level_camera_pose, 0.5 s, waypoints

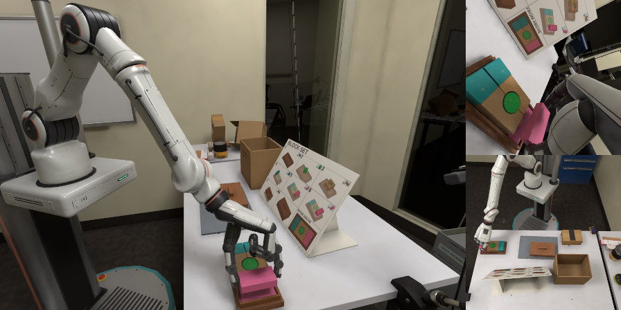R 42 467 432, 8 88 -46, 98 1 19, 57, tips 22 13 177, 21 118 178, 9 64 89, -14 60 80, -31 60 72. Camera 1295, -1 34 94, 100 4 0
R510617358508588454598501519057t500500500i500500500m500500500r500500500l500500500

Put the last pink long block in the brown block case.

R511618358509588453598500519042t501520499i501481498l501500500
